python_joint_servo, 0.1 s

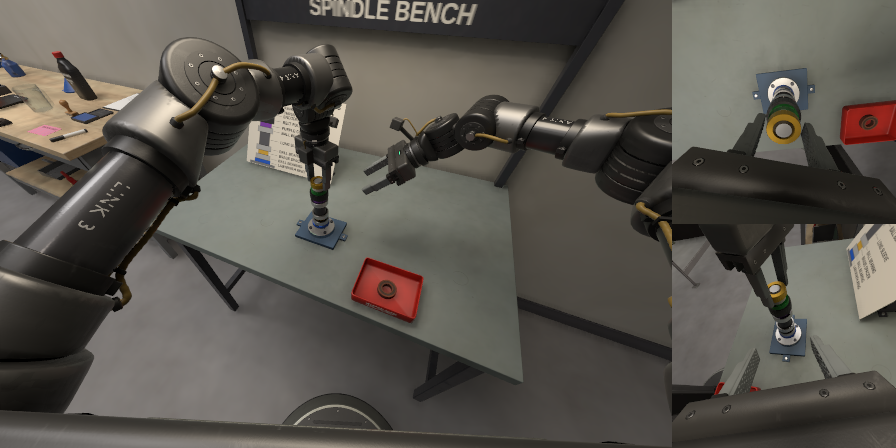R joints 98 28 -106 78 -31 33 -107, 650 -62 229, 7 76 -64, 100 -9 0, 72. L joints 108 -10 -131 42 -72 44 -78, 662 73 213, 0 0 -100, -65 -76 0, 51. Torso joints 749. Camera 130 3 624, 67 3 -74, 4 -100 0
right.servo_j([1.703, 0.484, -1.849, 1.355, -0.545, 0.570, -1.864])
right.gripper.move(0.072)
left.servo_j([1.878, -0.171, -2.283, 0.729, -1.261, 0.769, -1.370])
left.gripper.move(0.051)
torso.move(0.749)

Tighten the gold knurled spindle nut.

right.servo_j([1.701, 0.483, -1.850, 1.353, -0.544, 0.571, -1.865])
left.servo_j([1.870, -0.175, -2.275, 0.709, -1.278, 0.763, -0.856])
torso.move(0.750)
